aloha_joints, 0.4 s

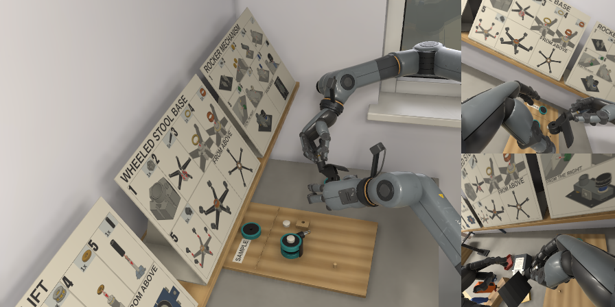R joints 42 73 -39 95 -70 49 -124, 585 -128 1140, -14 87 -47, 89 -9 -45, 0, tips 17 39 124, 25 59 124, 6 51 121, -13 42 59. L joints 40 52 -41 125 47 -54 106, 569 -9 1143, 0 -84 -54, -97 -14 21, 86, tips 17 5 124, 28 -98 125, 6 -98 125, -13 -40 67. Torso joints 726. Base. Camera 715 948 1956, 8 -81 -59, -99 -3 -10
[0.696, 0.900, -0.708, 2.181, 0.819, -0.950, 1.844, 0.90, 0.017, 0.005, 0.124, 0.028, -0.098, 0.125, 0.006, -0.098, 0.125, -0.013, -0.040, 0.067, 0.732, 1.267, -0.684, 1.661, -1.217, 0.862, -2.164, 0.00, 0.017, 0.039, 0.124, 0.025, 0.059, 0.124, 0.006, 0.051, 0.121, -0.013, 0.042, 0.059, 0.726, 0.000, 0.000, 0.000]

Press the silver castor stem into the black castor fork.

[0.929, 0.842, -0.789, 2.022, 1.080, -1.210, 1.760, 0.89, 0.017, 0.004, 0.124, 0.028, -0.097, 0.125, 0.006, -0.097, 0.125, -0.013, -0.041, 0.066, 0.704, 1.298, -0.680, 1.756, -1.393, 0.694, -2.245, 0.00, 0.021, 0.051, 0.119, 0.024, 0.046, 0.119, 0.006, 0.051, 0.121, -0.013, 0.041, 0.058, 0.726, 0.000, 0.000, 0.000]
